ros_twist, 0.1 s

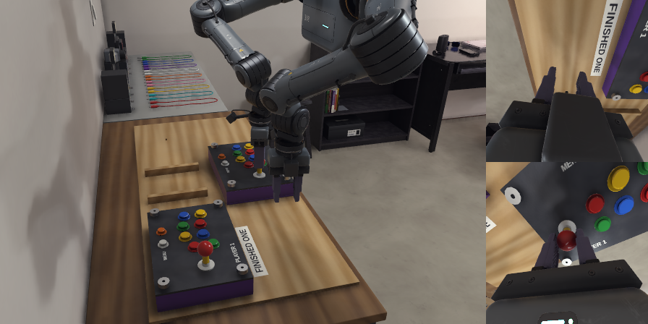R 265 49 114, 0 0 -100, -34 -94 0, 33. L 268 298 142, 0 0 -100, 99 -16 0, 40. Base. Camera 598 1168 720, -22 -86 -46, -97 25 0

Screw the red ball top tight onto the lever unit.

right_twist: {linear: {x: 0.000, y: 0.000, z: 0.000}, angular: {x: 0.00, y: -0.01, z: -2.14}}
right_gripper: {position: 0.027}
left_twist: {linear: {x: 0.000, y: 0.000, z: 0.000}, angular: {x: 0.00, y: 0.00, z: 0.00}}
left_gripper: {position: 0.040}
cmd_vel: {linear: {x: 0.000, y: 0.000}, angular: {z: 0.00}}
